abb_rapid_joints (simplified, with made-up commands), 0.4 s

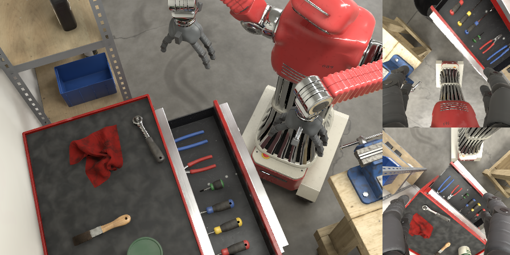R joints -5 147 43 71 -39 114 113, 449 -325 625, 0 0 -100, 0 100 0, 126, tips 18 -74 147, 18 74 147, -18 74 147, -18 -74 147. L joints 155 7 -125 59 -33 102 -50, 540 68 550, 0 0 -100, 0 -100 0, 126, tips 18 74 147, 18 -74 147, -18 -74 147, -18 74 147. Torso joints 272. Camera 1172 107 1755, -39 -24 -89, -45 89 -5
T_ROB_R: MoveAbsJ [-5.3,146.7,42.7,70.7,-39.1,114.2,112.8], v10, fine, tool0;
T_ROB_R: g_MoveTo 126.1;
T_ROB_R: Set_thumb [18.4,-73.8,146.7];
T_ROB_R: Set_index [18.4,73.6,146.7];
T_ROB_R: Set_middle [-18.4,73.6,146.7];
T_ROB_R: Set_ring [-18.4,-73.6,146.7];
T_ROB_L: MoveAbsJ [155.2,6.9,-124.7,58.7,-33.0,101.8,-49.6], v10, fine, tool0;
T_ROB_L: g_MoveTo 126.1;
T_ROB_L: Set_thumb [18.4,74.0,146.6];
T_ROB_L: Set_index [18.4,-74.0,146.6];
T_ROB_L: Set_middle [-18.4,-74.0,146.6];
T_ROB_L: Set_ring [-18.4,74.1,146.5];
Set_torso [272.5];

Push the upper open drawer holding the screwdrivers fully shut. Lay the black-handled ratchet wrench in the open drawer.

T_ROB_R: MoveAbsJ [-7.1,146.4,43.2,70.3,-40.6,113.0,108.8], v40, fine, tool0;
T_ROB_R: g_MoveTo 119.3;
T_ROB_R: Set_thumb [18.4,-66.8,146.7];
T_ROB_R: Set_index [18.4,66.6,146.7];
T_ROB_R: Set_middle [-18.4,66.6,146.7];
T_ROB_R: Set_ring [-18.4,-66.6,146.7];
T_ROB_L: MoveAbsJ [155.1,9.8,-123.1,65.2,-34.4,97.0,-44.2], v80, fine, tool0;
T_ROB_L: g_MoveTo 119.9;
T_ROB_L: Set_thumb [18.4,67.0,146.6];
T_ROB_L: Set_index [18.4,-67.0,146.6];
T_ROB_L: Set_middle [-18.4,-67.0,146.5];
T_ROB_L: Set_ring [-18.4,67.1,146.5];
